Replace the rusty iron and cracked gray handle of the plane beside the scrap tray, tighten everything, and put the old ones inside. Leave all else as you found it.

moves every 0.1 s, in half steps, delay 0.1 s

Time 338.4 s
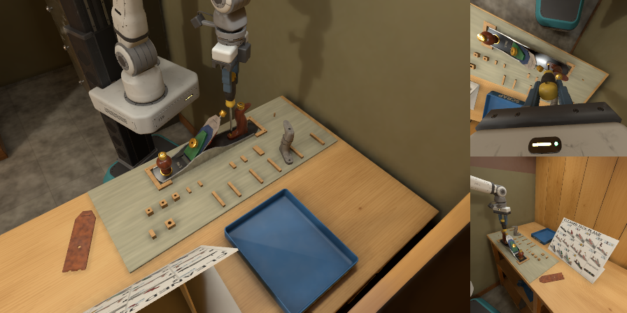C549 R497622417500600501539500592031e430545477

R494502503
R492502503
R492502503
R492502503
R494502503500502504500
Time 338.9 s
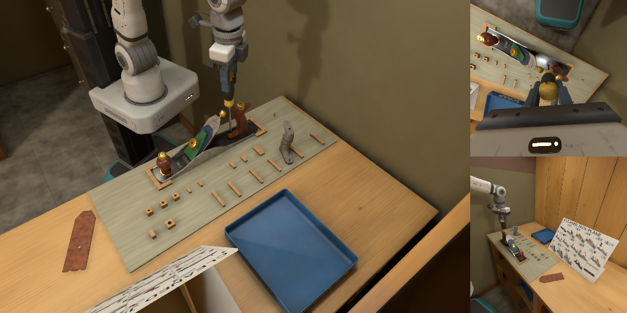C549 R496622417501600500539499592031e428545478

R500504500500508504500
R506504497500514504500
hold
hold
R502504500500502500500
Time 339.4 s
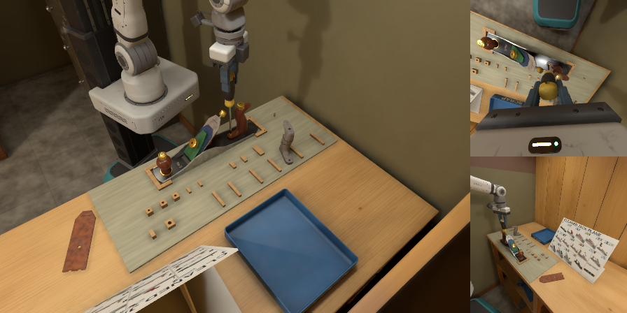C549 R496622417500600500545500590031e429545477

hold
hold
R500500500500492500500
R500494498500484500500
R504490498
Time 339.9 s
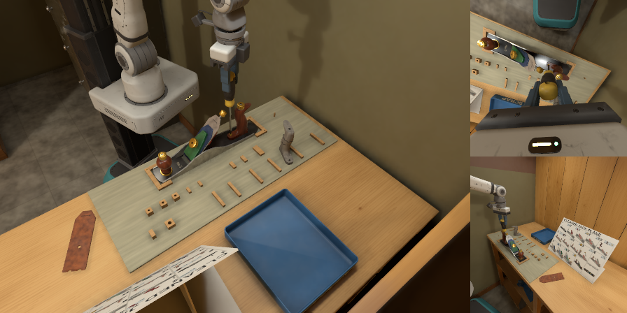C549 R496622417500600500544500590031e429545477

R506488497
R506494497
hold
hold
hold
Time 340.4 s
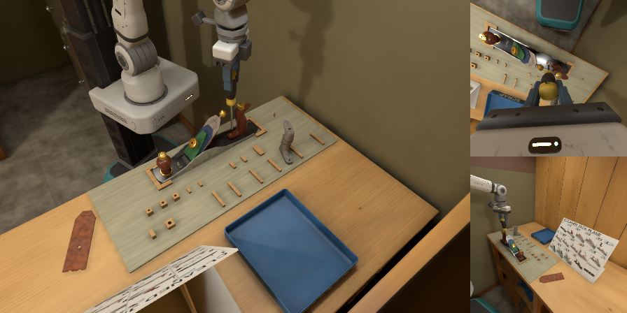C549 R497621416499600500539500592031e430545477

R494504503
R488508505
R490508505
R496506502
R502504500
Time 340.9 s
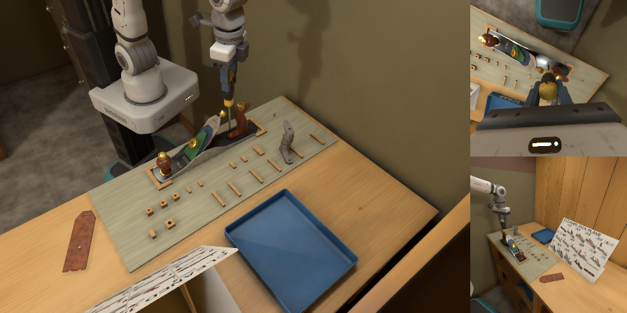C549 R496622417499600500539500592031e429545477

R504502498
hold
R506502497
R508502497
R508502497
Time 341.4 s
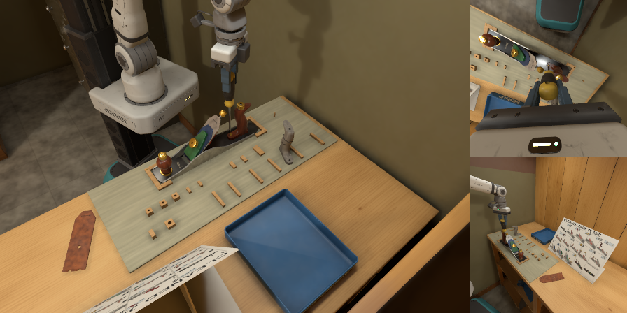C549 R496622417498600501539500592031e430545477

R506502497
hold
R500504500500508496500
R494504503498514496500
R492506503
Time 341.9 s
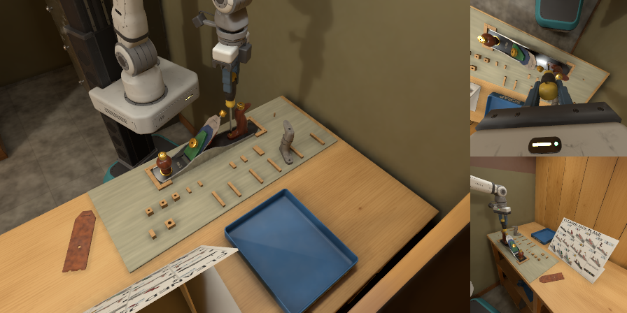C549 R497622417499600501542500591031e430545476

R496506500500504500500
hold
hold
R500504500500550500500
R500504500500598500500
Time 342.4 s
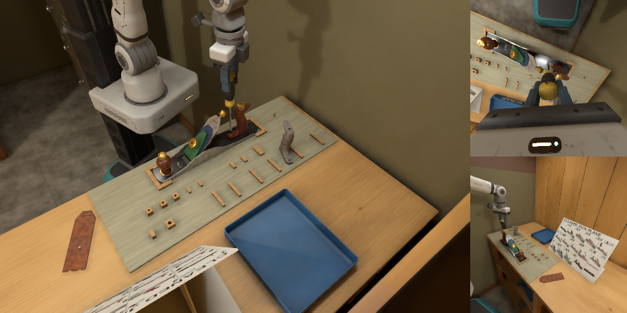C549 R496622417500600500547500588031e429545477

R502502500500624502500
R502502500500624502500
R500502498500626500500
R500500498500624500500
R500500498500626500500
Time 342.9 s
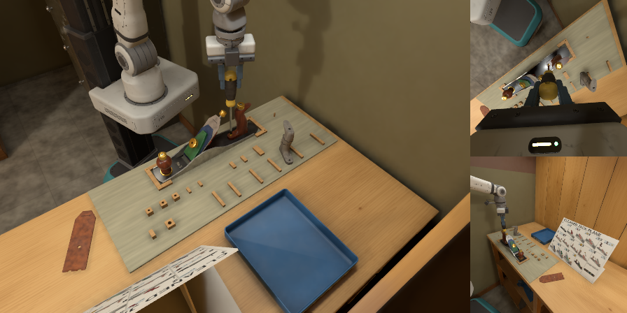C549 R497622417500600500600500502031e429545477

R502498500500624500500
R502498500500624500500
R502498500500624500500
R502498500500624500500
R500498500500624500500
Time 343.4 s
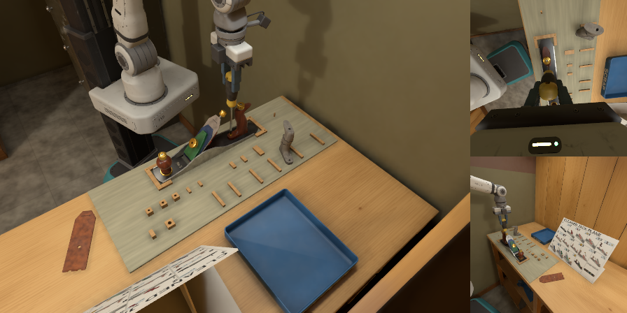C549 R497622417500600500547501412031e430545477

R500496500500624500500
R502496498500610500500
R500496500500542500500
R498496502500468500500
R498500502500426500500
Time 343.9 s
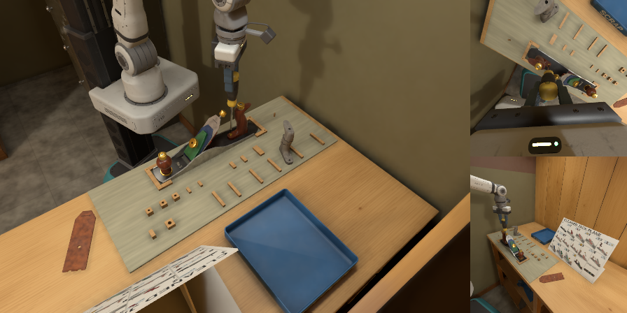C549 R497621417500600500476500403031e430545477

R498504502500422500500
R498508500500448500500
R498506500
R502502500
R504502500
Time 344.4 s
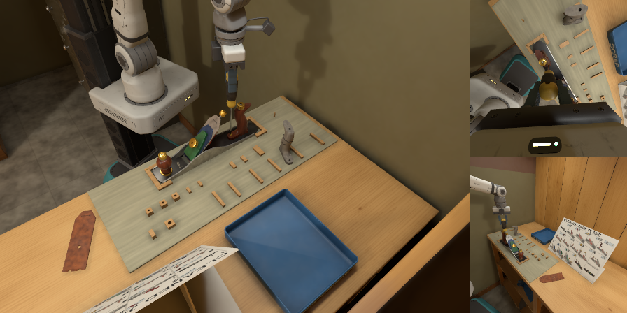C549 R497622417500600500520500402031e430545477

R506502501
R506502501
R506502501
R508502501
R508502501
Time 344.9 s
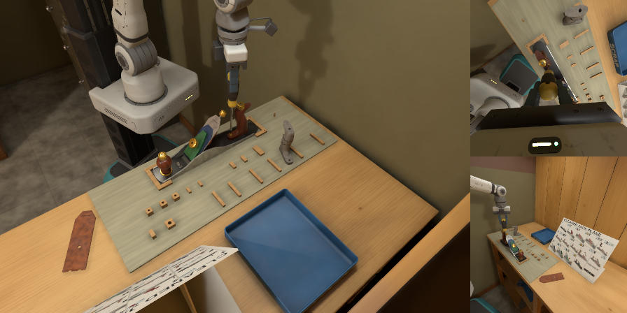C549 R498622417498600500520500402031e430545476

R508502501
R500502500500508496500
R494504499500514496500
R494504499500512496500
R496504498
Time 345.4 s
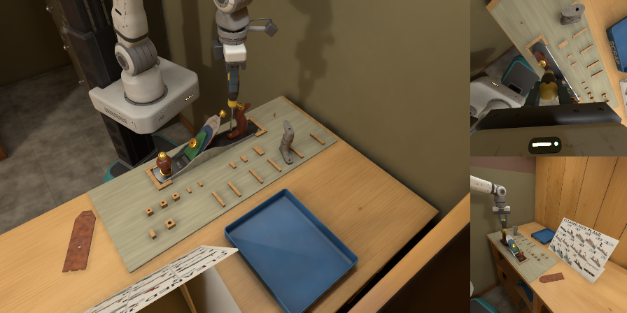C549 R498622417500600500514500401031e430545476

R500504498500502500500
hold
R500504498500500500500
R500500500500494500500
R500494500500488500500
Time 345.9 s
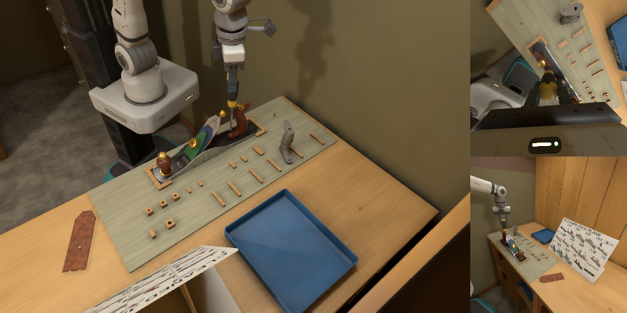C549 R497622417500600500514500401031e430545477

R496490500
R492488499500496500500
hold
hold
hold
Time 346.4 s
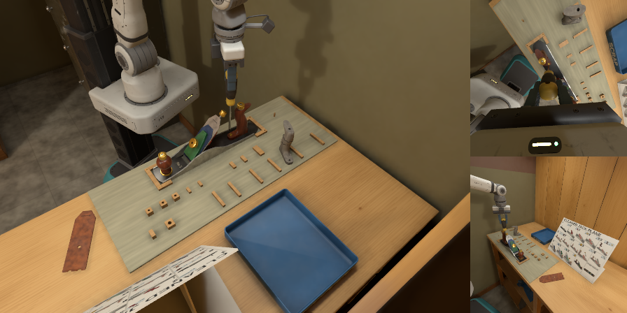C549 R497621417500600500519500402031e429545477

R504500502500454500500
R506502503500408500500
R505502506500384500500
R500502504500382500500
R496500502500382500500
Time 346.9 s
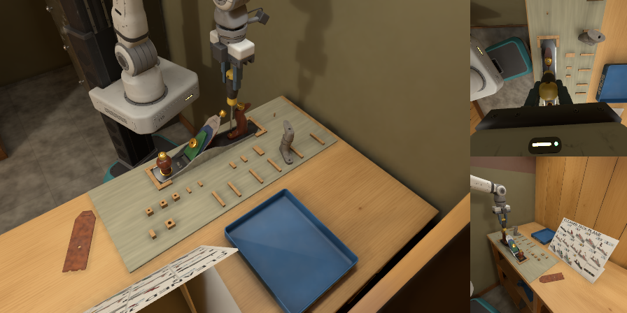C549 R497621417500600500572501431031e430545477

R496500500500384500500
R496498500500384500500
R496498500500384500500
R496498500500382500500
R496500498500382500500
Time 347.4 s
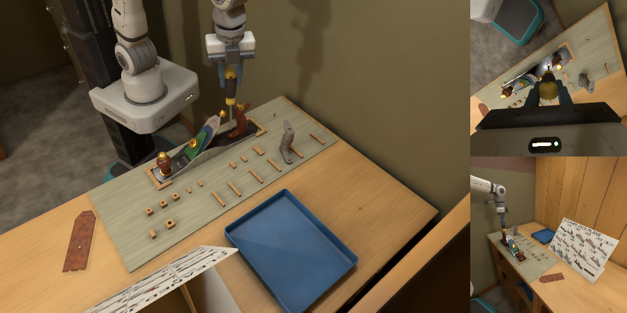C549 R497621418500600500596500527031e429545478

R498500498500382500500
R498500496500384500500
R500498496500384500500
R500498496500382500500
R500500498498382500500
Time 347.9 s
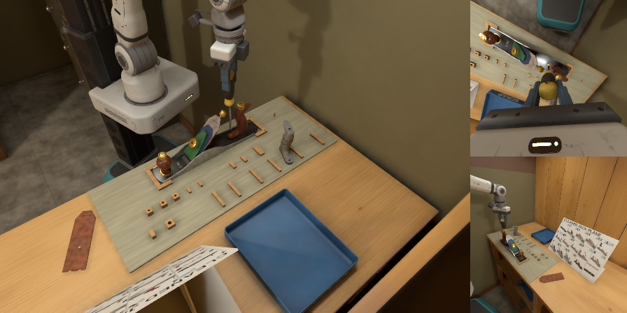C549 R496621417500600501526499597031e429545477

R500500498498382500500
R500498498500382500500
R502498496500382500500
R502500496500384500500
R502500498500384500500
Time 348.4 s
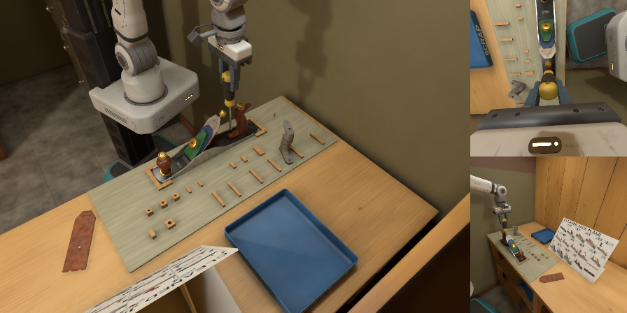C549 R496621416500600500430500571031e429545477

R504500500500382500500
R504498500500382500500
R504498500500382500500
R502500500500390500500
R502504500500430500500
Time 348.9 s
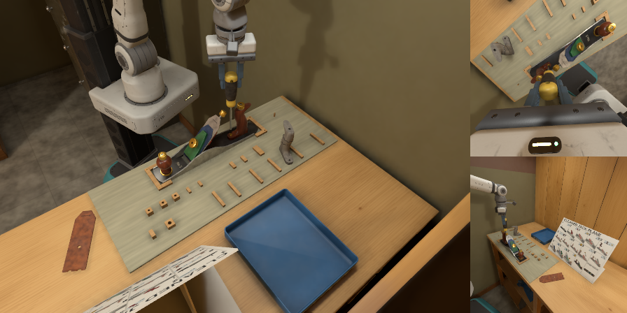C549 R497621416499600500403500476031e430545476

R502506498500472500500
R502506498
R500504498
R498502502
R498502504
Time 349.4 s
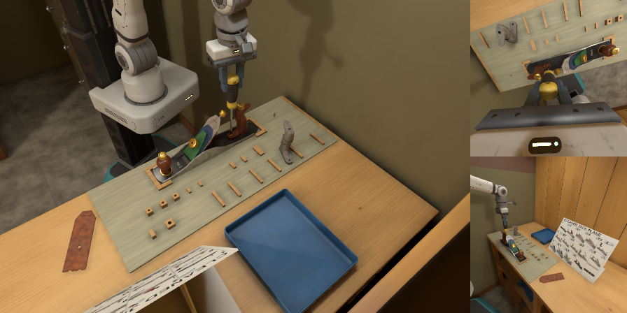C549 R497622415500600500410500456031e431545476

R498502504500500500500
R499502506
R497502506
R497502508
R497502508
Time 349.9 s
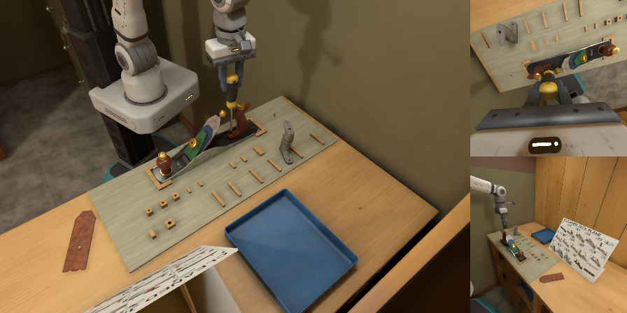C549 R497622416500600498410500456031e429545477

R497502506
R500504498504508502500
R501504494504514502500
R503504494
R502502496502506500500
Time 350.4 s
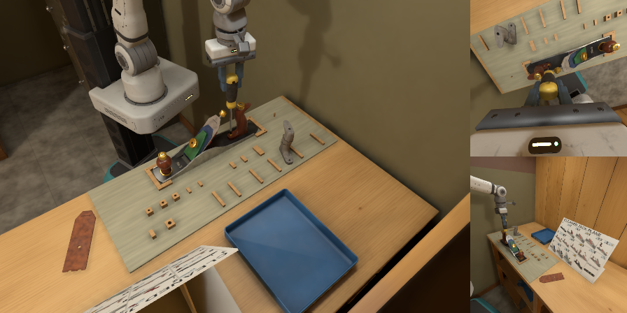C549 R497623416500600500408500461031e430545477

hold
hold
R498502500498546500500
R498502502498594500500
R496502500500620500500
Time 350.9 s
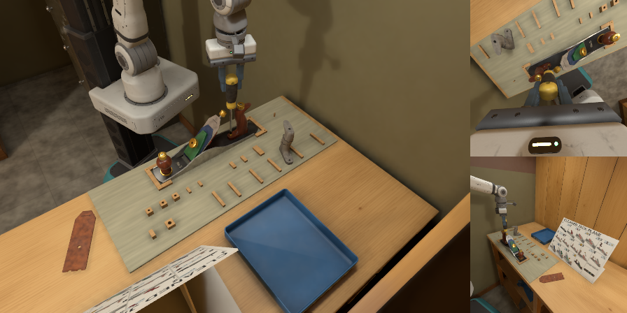C549 R497623416500600500402500482031e430545476

R498502500500622500500
R498502500500622500500
R498502502500622500500
R498502502500622500500
R498502502500622500500
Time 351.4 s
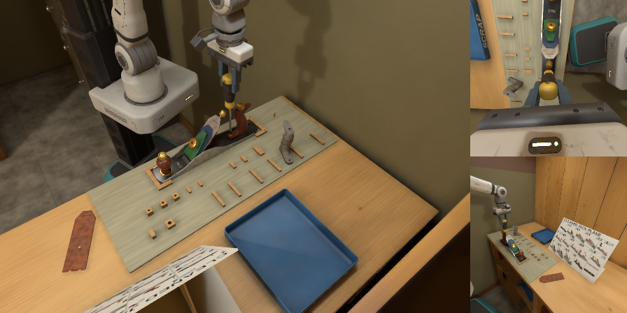C549 R496623416500600500437500578031e430545477

R498502504500622500500
R500502502500622500500
R500502504500622500500
R500502502500622500500
R500502502500622500500
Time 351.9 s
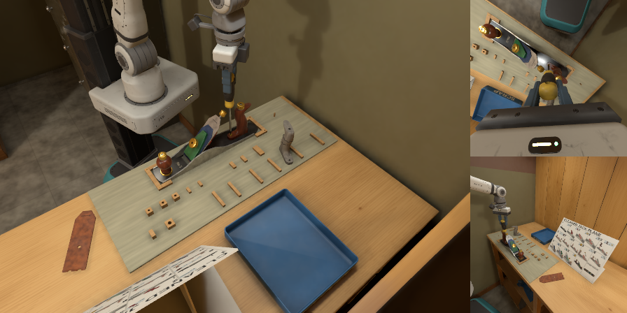C549 R496623417500600500538500593031e429545477

R502502502500622500500
R502502502500622500500
R502502502500622500500
R502502500500622498500
R502502500500622500500
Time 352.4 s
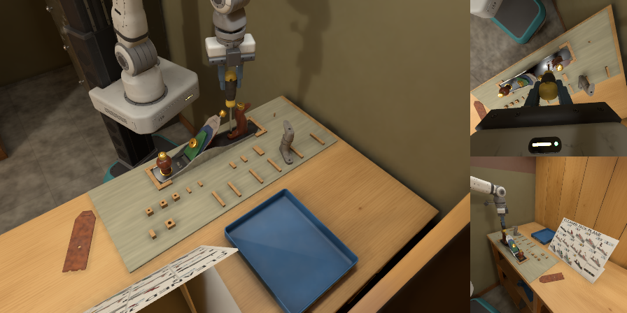C549 R497623417500600500599500511031e429545477

R504502500500622500500
R504502498500622500500
R502502498500622498500
R502502498500622498500
R502502498500622500500
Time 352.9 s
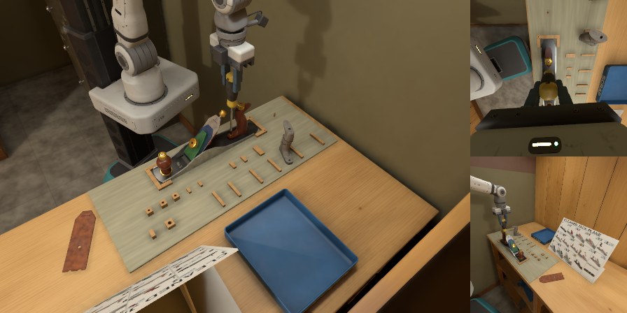C549 R497623417500600500557500418031e430545477

R502502496500622500500
R500502496500622498500
R498500498500614498500
R500492498500566500500
R502484500500508500500
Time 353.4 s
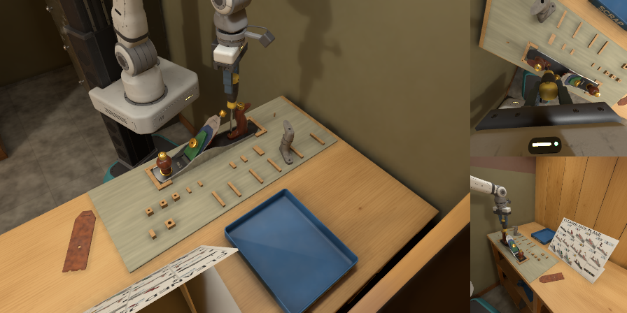C549 R497623416500600500460500408031e430545476

R500484502500444500500
R500492504500400500500
R500498504500378500500
R500500502500374500500
R498500502500374500500
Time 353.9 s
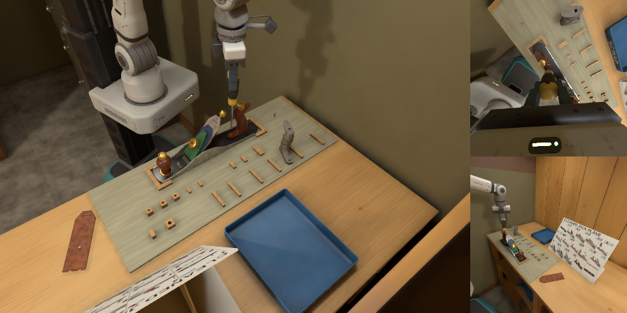C549 R498621417500600500526500403031e430545477

R498500504500374500500
R496500504500372500500
R496500502500372500500
R494502501500374500500
R496502500500374500500
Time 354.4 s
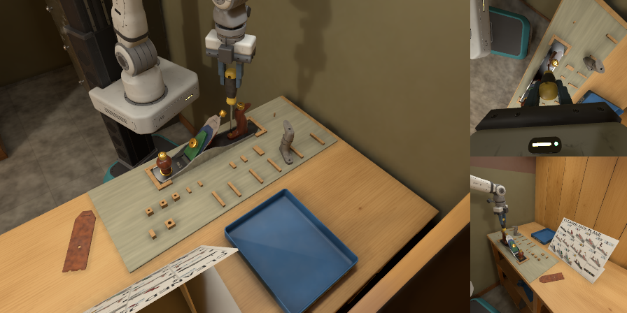C549 R497621418500600500598500482031e429545477

R494502501500372500500
R496502498500372500500
R496502496500374500500
R496504496498382500500
R498504498498422500500
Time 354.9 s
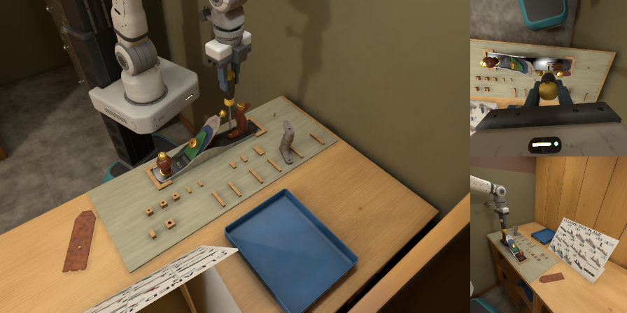C549 R496622417500600501560499580031e429545478

R500504500
R502504500500494502500
R504502498
R504502498
R504502498
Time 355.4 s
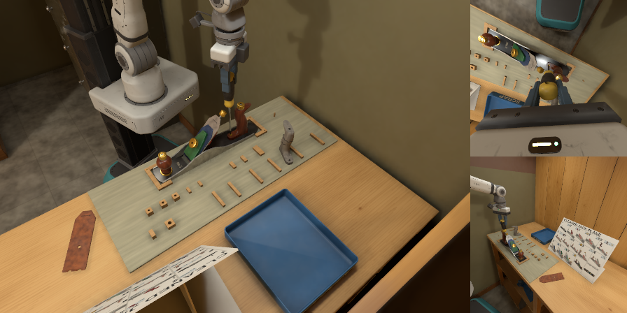C549 R496622417499600500539500592031e429545477

R506502497
R508502497
R508502497
R504502498500502498500
R498504500500508496500
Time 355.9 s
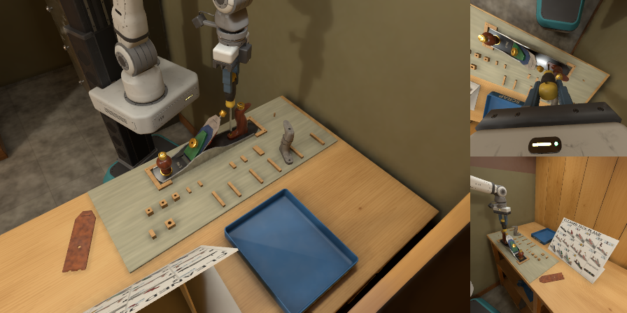C549 R497622417498600501539500592031e430545476

R494504503500514496500
R494504505498512496500
R496502502
R498502500500502500500
hold
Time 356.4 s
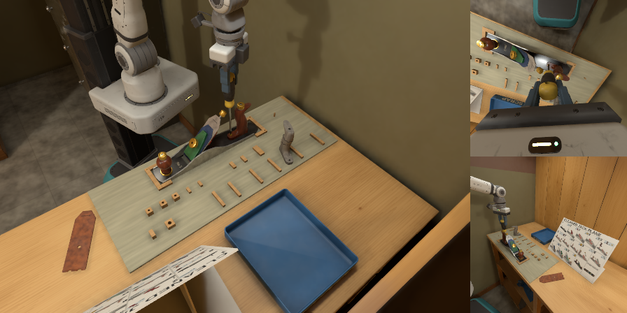C549 R496623417500600500545500589031e429545477

R500502500500508502500
R502502500500550502500
R502502500500596500500
R502502502500622500500
R502502502500628500500
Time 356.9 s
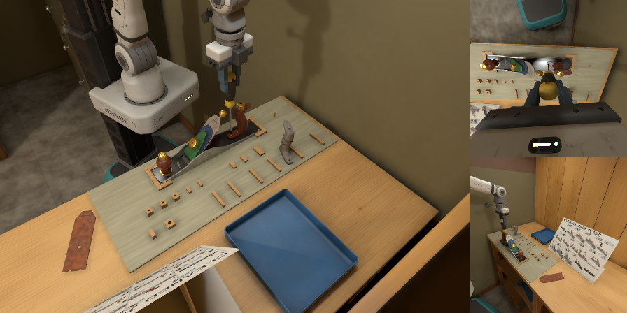C549 R496623417500600500579500561031e429545477

R502502500500628500500
R502502500500628500500
R502502500500628500500
R502502500500628500500
R502502498500628500500
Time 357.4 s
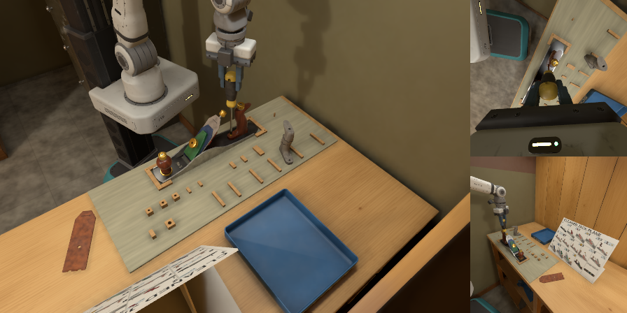C549 R497623417500600500590500456031e430545477

R502502498500628500500
R502502498500628500500
R500502498500628500500
R500502498500628500500
R500500498500618500500
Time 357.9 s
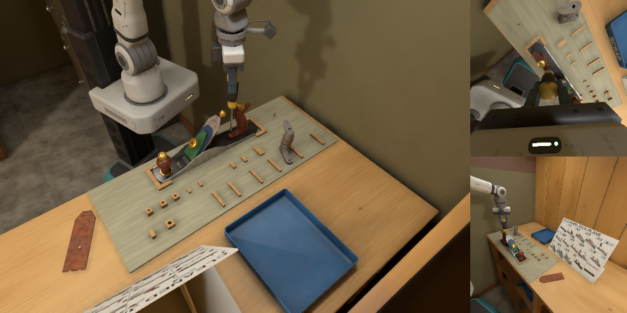C549 R497623417499600500499500400031e430545477

R500492498500570500500
R500484500500510500500
R498484502500444500500
R498492502500400500500
R500498502502378500500
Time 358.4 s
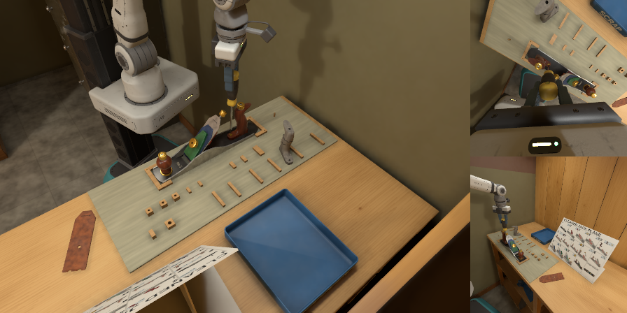C549 R497621417499600500483500402031e430545477

R500498502502374500500
R498500502500374500500
R496500500500374500500
R496500500500372500500
R498502500500372500500
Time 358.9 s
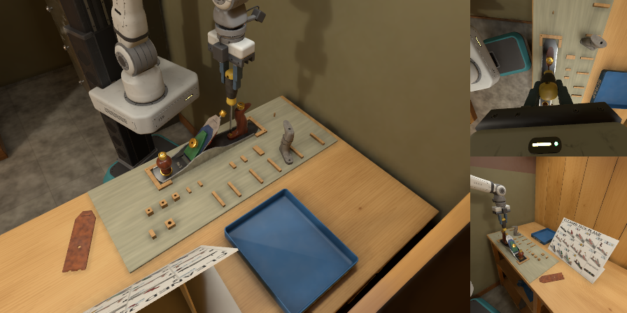C549 R497621417500600500580500440031e429545477

R498502500500372500500
R500502500500374500500
R500502498500374500500
R500502498500372500500
R500502498500372500500
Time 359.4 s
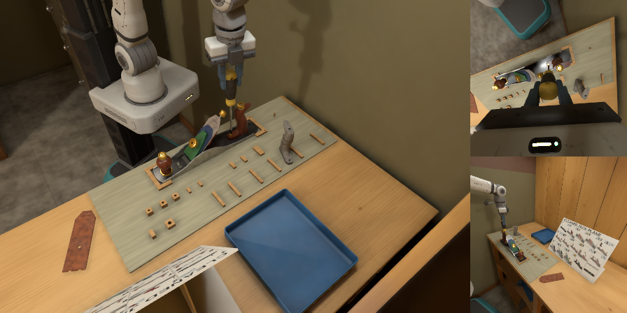C549 R497622417500600500588500547031e429545477

R500504500500382500500
R500504500500424500500
R500504500498468500500
R498502500
R496502502
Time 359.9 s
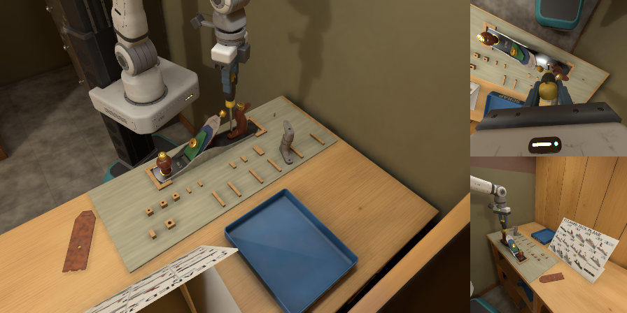C549 R497623417500600500539500592031e430545477

R494502501
R494502503
R494502503
R492502503
R492502503502500504500
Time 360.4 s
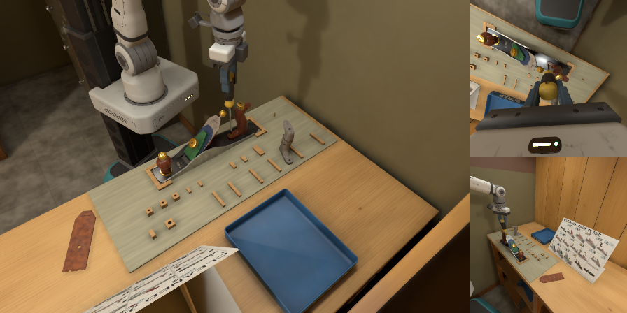C549 R496623417501600499539500592031e428545478

hold
R500502500502508504500
R506504497502514504500
R508504497502512504500
hold
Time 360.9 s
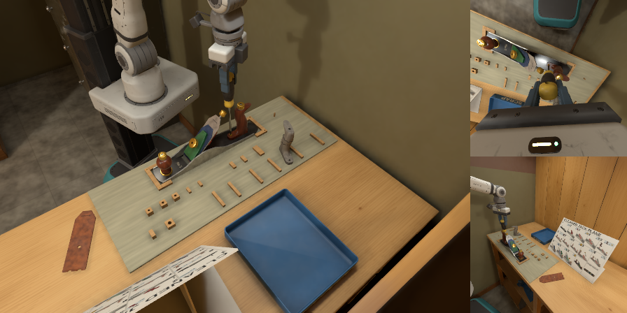C549 R496623417500600500545500589031e429545478

hold
hold
R500502502500550500500
R500502504500600500500
R500502504500626500500
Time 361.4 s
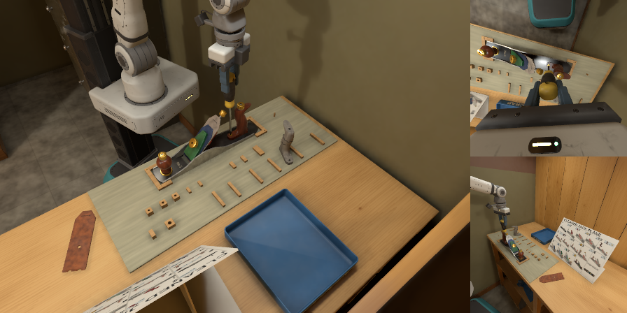C549 R496623417499600500564500577031e429545477

R502502502500628500500
R502502500500628500500
R504502500500628500500
R502502500500628500500
R504502500500628500500
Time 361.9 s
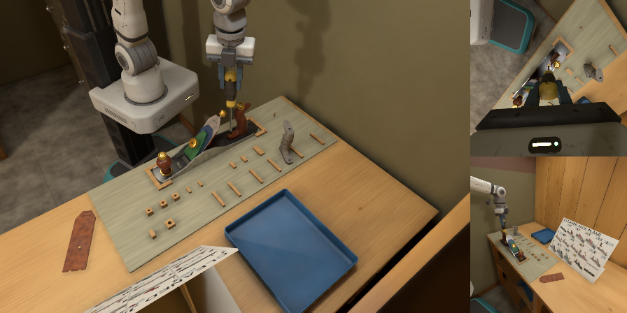C549 R497623417500600500597500477031e429545477

R502502498500628500500
R502502498500628500500
R502502496500628500500
R500502496500628500500
R500502496500628500500
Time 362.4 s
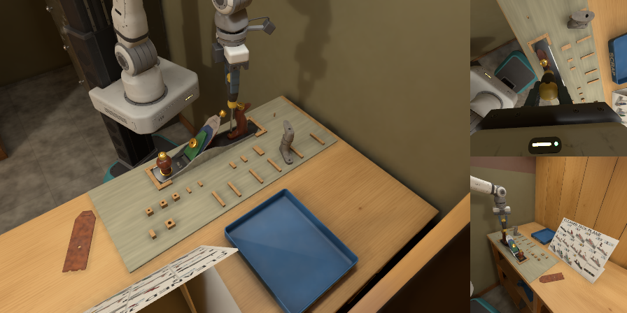C549 R498623417499600500521500402031e430545477

R500500496500618500500
R500492498500570500500
R500484500500510500500
R500484502500444500500
R500492504500400500500
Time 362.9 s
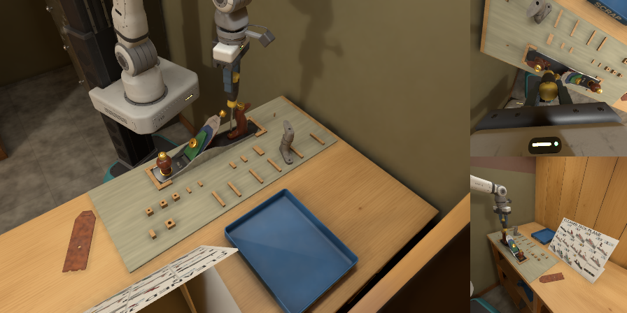C549 R498621416499600500465500406031e430545476

R500498504500378500500
R498498504500374500500
R498500504500372500500
R498502504500372500500
R496500504502374500500
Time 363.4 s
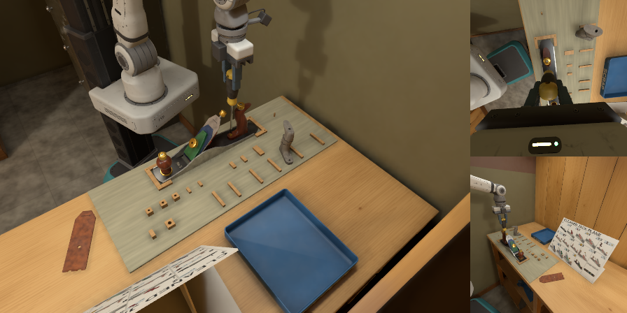C549 R498621417500600500566500425031e430545477

R496500502502374500500
R496502500500374500500
R496502500500372500500
R494500501500372500500
R494502499500374500500
